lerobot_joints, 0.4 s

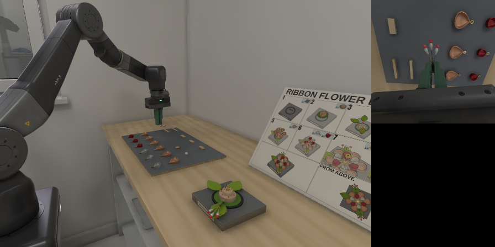R joints -38 51 59 0 70 119, 596 333 81, 0 1 -100, -99 -15 -1, 5. Torso joints 384. Base. Camera 247 -601 346, 45 85 -27, 88 -47 -1
{"j1.pos": -37.6, "j2.pos": 50.9, "j3.pos": 58.9, "j4.pos": 0.3, "j5.pos": 69.6, "j6.pos": 119.1, "grip.pos": 4, "t1.pos": 384.4, "forward.pos": 0.0, "left.pos": 0.0, "turn_left.pos": 0.0}

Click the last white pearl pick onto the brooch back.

{"j1.pos": -27.7, "j2.pos": 44.0, "j3.pos": 70.6, "j4.pos": 0.0, "j5.pos": 65.3, "j6.pos": 83.8, "grip.pos": 0, "t1.pos": 384.3, "forward.pos": -0.1, "left.pos": -0.2, "turn_left.pos": 0.0}
